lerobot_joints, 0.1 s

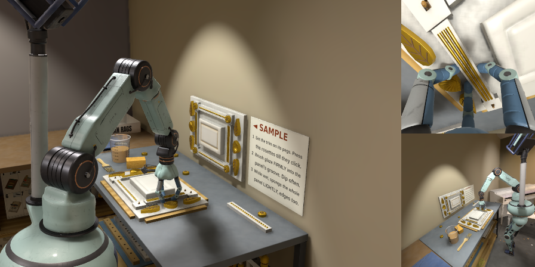R joints -33 41 103 -4 33 6, 412 277 37, -2 0 -100, 87 50 -2, 36, tips 0 -25 146, 24 13 147, -22 13 146. Torso joints 316. Base. Camera -225 -1157 755, 46 84 -27, 88 -48 1
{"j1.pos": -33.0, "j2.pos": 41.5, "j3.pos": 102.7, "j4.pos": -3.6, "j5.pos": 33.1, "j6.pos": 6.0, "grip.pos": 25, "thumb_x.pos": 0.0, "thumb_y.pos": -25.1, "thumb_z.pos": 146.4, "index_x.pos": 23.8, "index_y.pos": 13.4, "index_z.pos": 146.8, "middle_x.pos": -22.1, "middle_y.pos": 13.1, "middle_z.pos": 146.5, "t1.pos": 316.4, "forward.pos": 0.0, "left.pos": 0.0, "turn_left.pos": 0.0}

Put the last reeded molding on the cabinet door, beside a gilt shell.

{"j1.pos": -33.0, "j2.pos": 41.8, "j3.pos": 102.8, "j4.pos": -3.7, "j5.pos": 32.6, "j6.pos": 6.0, "grip.pos": 15, "thumb_x.pos": 0.0, "thumb_y.pos": -21.1, "thumb_z.pos": 144.3, "index_x.pos": 15.7, "index_y.pos": 8.6, "index_z.pos": 143.8, "middle_x.pos": -16.1, "middle_y.pos": 9.1, "middle_z.pos": 143.5, "t1.pos": 316.4, "forward.pos": 0.0, "left.pos": 0.0, "turn_left.pos": 0.0}
